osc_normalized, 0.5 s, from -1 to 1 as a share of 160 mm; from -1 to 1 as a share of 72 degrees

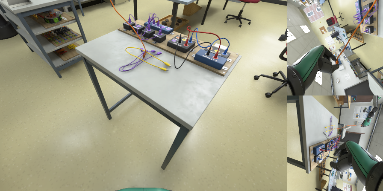R 518 -419 223, 76 -14 -64, 18 98 -1, 13, tips 15 27 124, 15 67 125, 6 43 74, -10 40 66, -21 39 59. L 825 225 409, 85 45 -28, -46 89 2, 0, tips 14 -36 124, 16 -58 127, 6 -45 64, -10 -43 57, -22 -42 51. Base. Head 0 40. Camera 162 0 400, 64 0 -77, 0 -100 0

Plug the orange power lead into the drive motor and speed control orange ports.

[0.000, 0.000, 0.000, 0.000, 0.000, 0.000, 0.73, 0.000, 0.000, 0.000, 0.000, 0.000, 0.000, 0.000, 0.000, 0.000, 0.000, 0.000, 0.000, 0.000, 0.000, 0.000, 0.043, 0.200, -0.096, -0.009, 0.013, 0.031, 1.00, 0.000, 0.000, 0.000, 0.000, 0.000, 0.000, 0.000, 0.000, 0.000, 0.000, 0.000, 0.000, 0.000, 0.000, 0.000, 0.000, 0.000, 0.000, 0.000, 0.000]
